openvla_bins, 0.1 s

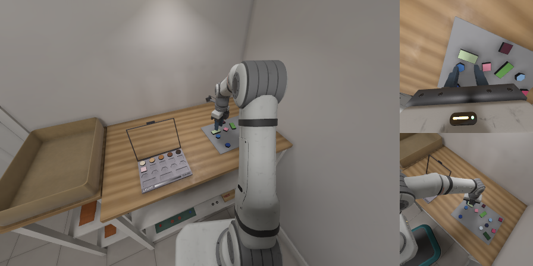R 109 -39 827, -1 73 69, 61 -54 58, 36. Base. Camera 1408, 0 -73 -69

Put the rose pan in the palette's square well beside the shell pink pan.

138 126 136 128 126 127 84 128 128 128
